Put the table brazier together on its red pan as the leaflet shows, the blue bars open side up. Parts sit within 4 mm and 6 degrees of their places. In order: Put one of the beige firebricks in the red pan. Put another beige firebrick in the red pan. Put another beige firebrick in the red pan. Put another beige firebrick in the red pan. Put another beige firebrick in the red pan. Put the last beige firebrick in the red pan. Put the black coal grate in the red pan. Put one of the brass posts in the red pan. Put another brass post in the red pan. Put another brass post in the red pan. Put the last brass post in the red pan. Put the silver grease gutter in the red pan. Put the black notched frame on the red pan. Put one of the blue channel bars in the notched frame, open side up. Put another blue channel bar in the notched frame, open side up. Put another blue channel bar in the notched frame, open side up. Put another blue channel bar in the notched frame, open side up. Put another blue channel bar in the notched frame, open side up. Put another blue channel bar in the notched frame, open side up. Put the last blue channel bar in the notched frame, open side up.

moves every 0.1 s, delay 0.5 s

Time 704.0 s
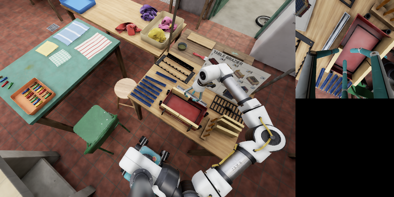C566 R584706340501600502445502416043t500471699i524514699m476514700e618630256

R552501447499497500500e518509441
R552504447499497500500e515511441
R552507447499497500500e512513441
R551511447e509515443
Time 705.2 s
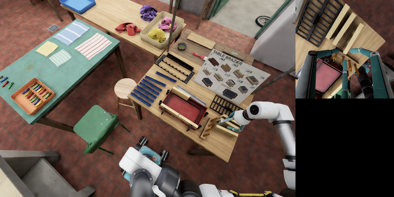C566 R634712291500600500453500412043t500471699i524514699m476514700e634640201

hold
hold
hold
R498507500
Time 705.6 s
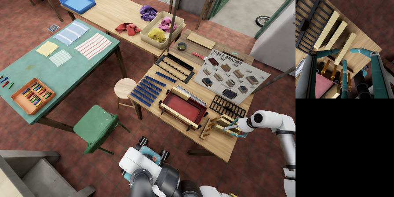C566 R640721285499600500454499411043t500471699i524514699m476514700e634644196

R498516500501499499500
R498523500
R498523499
R498515499
hold
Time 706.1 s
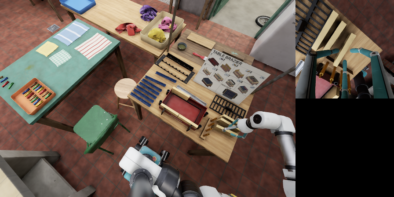C566 R640722285499600500454500411043t500471699i524514699m476514700e634644196

hold
hold
hold
Rt500505500i495497500m505497500
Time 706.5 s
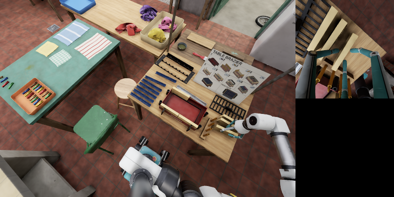C566 R640729284500600500454500411043t500471699i524514699m476514700e635647196

R499499500t500511500i490494500m510494500
Rt500511500i490494500m510494500
Rt500501500i498499500m502499500
Rt500505498i493495497m507496497
Rt500514494i483489492m516489492
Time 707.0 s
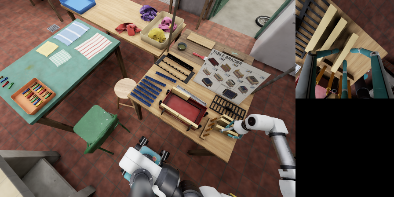C566 R640730284500600500454501411041t500473699i523514700m477514700e635647196

Rt500521492i476484488m524485488
Rt500521492i481485491m518486491
R498492500t500523492i488485494m513485494
R498481500t500522493i490484494m510484495
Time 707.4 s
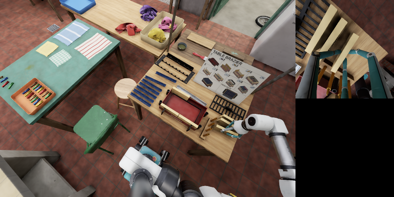C566 R640730284500600501454501411025t500479699i515510699m485510699e635647196

R498464500t500521493i490483494m509483495e499489498
R498447500e499485499
R495435503i483486491m516486491e497479502
R491430508500501500500
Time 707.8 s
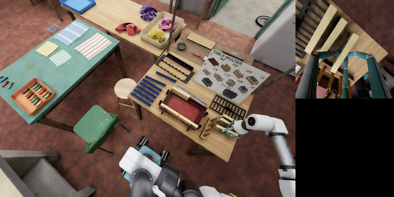C566 R640730284500600500454500411013t500481698i506508696m495508696e635647196

R483433517500502500500
R474441529500503500500
R464453539500503500500
R458466548500503499500
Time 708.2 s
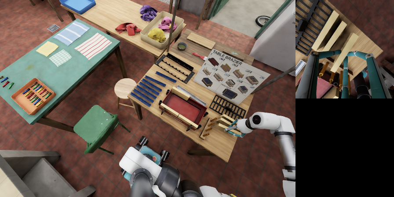C566 R640717285500600501454501411012t500480698i506507696m495507696e634643196

R454478552500504499500
R451488554501504499500e491484554
R451497554501505500500e489489556
R451504554501505500500e487492555
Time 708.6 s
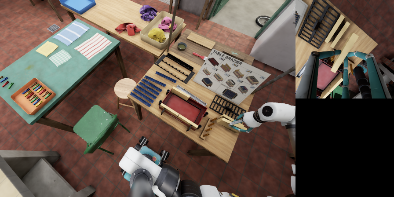C566 R633697293500600501452501412012t500481698i505508696m495508696e633635204

R452512553501504500500e485497556
R454520552501504500500e484502554
R459526546501504500500e485507548
R465532539
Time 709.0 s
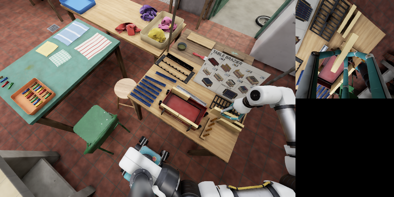C566 R619693310501600501448501414012t500481698i505508696m495508696e631629221

R473534529501502499500
R482533519
R489526510501501500500
R494515504
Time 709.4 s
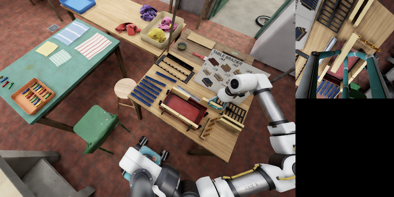C566 R605699326501600501444501417012t500481698i505508696m495508696e626628239

hold
hold
hold
hold
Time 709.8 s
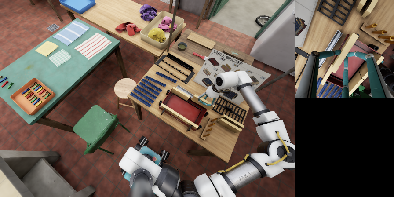C566 R599710334501600501443502418012t500481698i505508696m495508696e623632248

R495500500501500499500
R492503502501500498500
R492507502
R495510502
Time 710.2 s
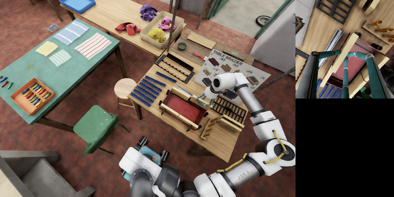C566 R598712334501600501442502418012t500481698i505508696m495508696e623634248

R498511502
R500511502
R500511502
R500512501
R499513500
